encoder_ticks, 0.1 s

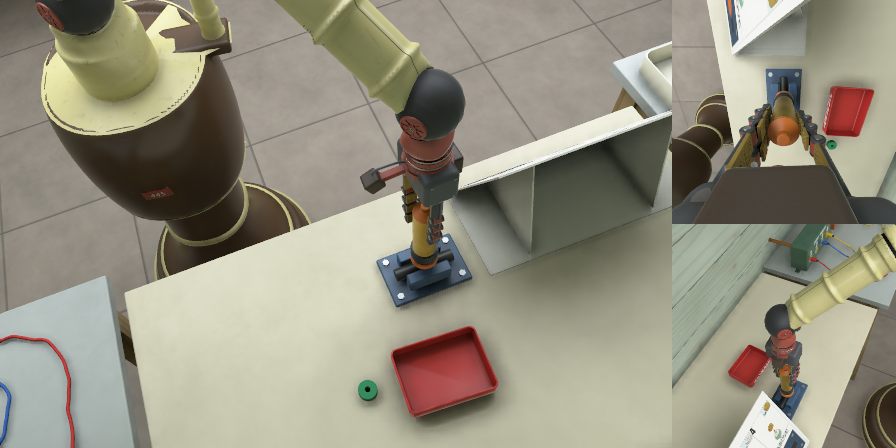R joints -48 30 23 72 0 54 -55, 490 505 183, 1 0 -100, 97 23 1, 38. Torso joints 246. Camera 932 381 995, -50 -2 -87, 16 98 -11
1506,2393,2312,2869,2046,2658,1419,38,246

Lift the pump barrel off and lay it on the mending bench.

1506,2392,2310,2868,2048,2665,1311,29,246
